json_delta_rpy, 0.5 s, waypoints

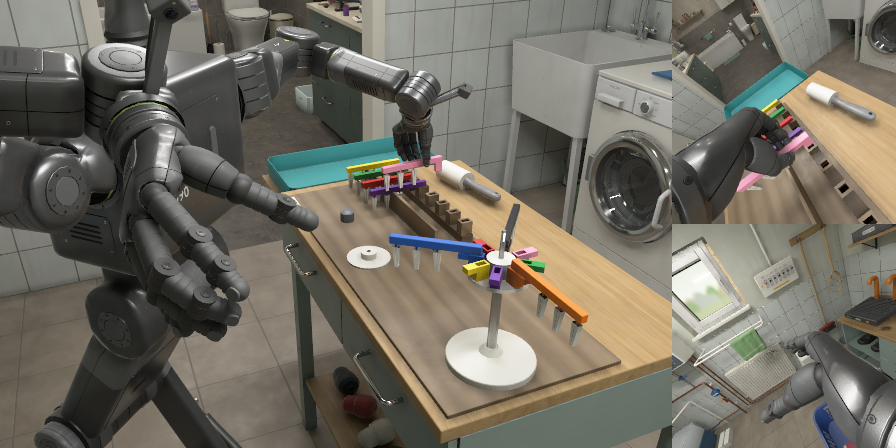R 419 -376 508, 91 4 -42, 8 -99 8, 96, tips 15 -12 123, 21 106 124, 4 106 125, -13 107 122, -28 104 102. L 226 619 164, 15 12 -98, 56 -83 -2, 7, tips 16 -35 124, 21 -59 125, 4 -56 126, -12 -53 122, -27 -54 109. Base. Camera 617 -690 724, -38 80 -47, 91 41 -3

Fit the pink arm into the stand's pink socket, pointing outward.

{"right": {"position": {"x": 0.0, "y": -0.6, "z": -0.4}}, "left": {"position": {"x": 65.1, "y": -82.3, "z": 46.9}, "rotation": {"roll": 7.0, "pitch": 3.6, "yaw": -36.0}, "grip": 0.00, "thumb": {"thumb_x": -0.4, "thumb_y": -11.8, "thumb_z": -3.9}, "index": {"index_x": -0.3, "index_y": 6.2, "index_z": -1.9}, "middle": {"middle_x": -0.7, "middle_y": 3.5, "middle_z": -1.0}, "ring": {"ring_x": -0.6, "ring_y": 1.3, "ring_z": -0.9}, "little": {"little_x": 0.1, "little_y": 0.0, "little_z": 0.0}}}
